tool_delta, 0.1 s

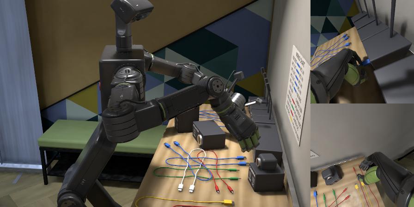R 290 505 1030, 26 84 47, 63 22 -74, 19, tips 15 30 124, 21 64 125, 4 64 125, -12 65 122, -27 67 109. L 457 764 1681, 23 97 -3, -16 1 -99, 7, tips 18 -32 106, 18 -63 108, 7 -44 73, -10 -41 65, -22 -40 57. Base. Camera 794, 0 35 94, 100 0 0

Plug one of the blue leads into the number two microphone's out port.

R499499499500500500501t500500500i500500500m500500500r500501500l500500500 L497502501500499500501t499500500i500500500m500500501r500500501l500500502 B500500501
